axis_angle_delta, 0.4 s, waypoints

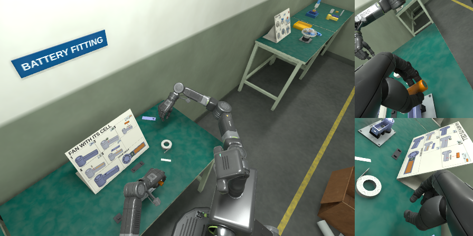R 517 -431 146, 6 13 -99, 41 90 14, 8, tips 15 30 124, 15 62 125, 6 44 75, -10 40 66, -21 39 60. L 381 -10 152, -8 -25 -96, 27 92 -27, 16, tips 16 -30 124, 24 -60 126, 6 -61 125, -10 -43 56, -22 -42 51. Base. Camera 217 429 1177, 16 -65 -74, -94 -33 8

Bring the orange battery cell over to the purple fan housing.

right position: -0.3 8.4 -0.3; rotation: 0.15 -0.05 0.99 6.5; gripper: 0.8; index: 0.0 0.0 0.0; middle: 0.1 0.0 0.0; ring: 0.1 0.0 0.0; little: 0.0 0.0 -0.1
left position: 0.6 1.6 -0.6; rotation: 0.04 -0.08 -1.00 4.0; gripper: 0.1; thumb: 0.2 -1.7 -0.5; index: -0.1 0.9 -0.4; middle: 0.0 0.7 -0.3; ring: 0.0 0.1 0.1; little: 0.0 0.0 0.0
base: 0.0 0.0 0.0
